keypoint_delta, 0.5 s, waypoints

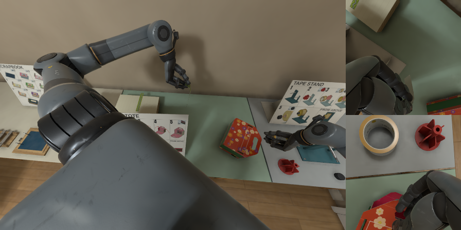R 508 590 210, -50 67 55, 44 74 -50, 12, tips 17 32 124, 25 61 125, 6 61 124, -13 40 67. L 63 392 396, 81 48 -35, 50 -86 -2, 0, tips 17 -40 123, 24 -52 125, 6 -53 124, -13 -42 57. Base. Head 40 60. Camera 742, 0 87 50, 100 0 0

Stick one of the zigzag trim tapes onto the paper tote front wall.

R499500500498496502502503498t500500500i500500500m500500500r500500500 L574497439528466591536466573t501493498i500504498m500503498r500499500 B500500500 E500500
